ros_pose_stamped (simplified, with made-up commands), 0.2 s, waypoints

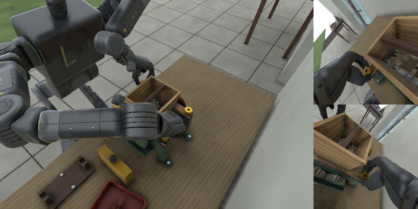R 612 -72 938, 0 0 -100, 9 100 0, 19, tips 14 29 124, 24 61 125, 6 64 125, -10 43 56, -22 42 51. L 402 71 938, 0 0 -100, -33 -94 0, 19, tips 16 -29 124, 24 -64 125, 6 -62 125, -11 -43 56, -22 -42 51. Base. Camera 781 -344 1455, -39 53 -76, 78 62 3
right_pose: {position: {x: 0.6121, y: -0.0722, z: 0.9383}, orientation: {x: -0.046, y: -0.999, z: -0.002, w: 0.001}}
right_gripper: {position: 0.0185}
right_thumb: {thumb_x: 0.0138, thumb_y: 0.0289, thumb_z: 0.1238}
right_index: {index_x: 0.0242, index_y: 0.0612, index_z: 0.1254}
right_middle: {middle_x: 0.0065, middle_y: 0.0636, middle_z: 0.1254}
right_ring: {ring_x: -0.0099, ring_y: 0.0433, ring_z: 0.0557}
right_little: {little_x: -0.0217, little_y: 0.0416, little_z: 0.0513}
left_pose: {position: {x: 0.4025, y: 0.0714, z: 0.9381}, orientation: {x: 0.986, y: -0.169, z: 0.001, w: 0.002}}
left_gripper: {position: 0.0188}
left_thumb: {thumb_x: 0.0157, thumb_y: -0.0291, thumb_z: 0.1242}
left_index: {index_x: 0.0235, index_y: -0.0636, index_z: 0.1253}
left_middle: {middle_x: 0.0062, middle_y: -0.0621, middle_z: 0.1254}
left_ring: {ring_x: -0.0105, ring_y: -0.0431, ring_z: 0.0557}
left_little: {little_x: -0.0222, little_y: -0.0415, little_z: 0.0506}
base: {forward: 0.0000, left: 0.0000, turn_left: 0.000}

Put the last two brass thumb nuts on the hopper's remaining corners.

right_pose: {position: {x: 0.6121, y: -0.0724, z: 0.9381}, orientation: {x: -0.172, y: -0.985, z: -0.002, w: 0.001}}
right_gripper: {position: 0.0039}
right_thumb: {thumb_x: 0.0164, thumb_y: 0.0497, thumb_z: 0.1169}
right_index: {index_x: 0.0219, index_y: 0.0498, index_z: 0.1216}
right_middle: {middle_x: 0.0060, middle_y: 0.0523, middle_z: 0.1209}
right_ring: {ring_x: -0.0101, ring_y: 0.0436, ring_z: 0.0554}
right_little: {little_x: -0.0212, little_y: 0.0411, little_z: 0.0517}
left_pose: {position: {x: 0.4023, y: 0.0706, z: 0.9382}, orientation: {x: 0.957, y: -0.292, z: 0.000, w: 0.001}}
left_gripper: {position: 0.0037}
left_thumb: {thumb_x: 0.0154, thumb_y: -0.0502, thumb_z: 0.1172}
left_index: {index_x: 0.0218, index_y: -0.0518, index_z: 0.1214}
left_middle: {middle_x: 0.0063, middle_y: -0.0522, middle_z: 0.1214}
left_ring: {ring_x: -0.0102, ring_y: -0.0425, ring_z: 0.0557}
left_little: {little_x: -0.0217, little_y: -0.0416, little_z: 0.0510}
